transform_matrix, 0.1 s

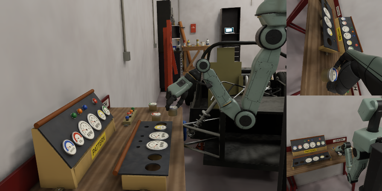R 533 -68 89, 28 -38 -88, 80 60 0, 31, tips 20 22 149, 20 90 150, 8 54 76, -13 51 67. Base. Camera 629 1192 450, 5 -97 -23, -100 -3 -5
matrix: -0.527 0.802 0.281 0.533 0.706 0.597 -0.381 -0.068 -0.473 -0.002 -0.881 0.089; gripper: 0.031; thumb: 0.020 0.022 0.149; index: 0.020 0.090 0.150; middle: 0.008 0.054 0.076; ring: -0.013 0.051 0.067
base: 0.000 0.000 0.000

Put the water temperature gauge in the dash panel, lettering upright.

matrix: -0.527 0.802 0.282 0.535 0.706 0.597 -0.381 -0.056 -0.474 -0.002 -0.881 0.102; gripper: 0.016; thumb: 0.021 0.038 0.146; index: 0.022 0.074 0.147; middle: 0.008 0.053 0.076; ring: -0.013 0.051 0.068
